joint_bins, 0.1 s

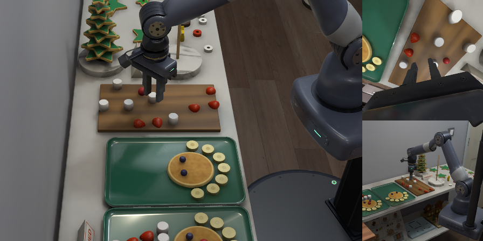R joints 11 45 71 0 64 -41, 576 -102 76, 0 0 -100, 50 -87 -1, 30. Torso joints 505. Base. Camera 987 1022 1081, -30 -68 -68, -93 36 5

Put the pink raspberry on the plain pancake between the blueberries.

135 132 124 128 128 121 70 128 128 128 128
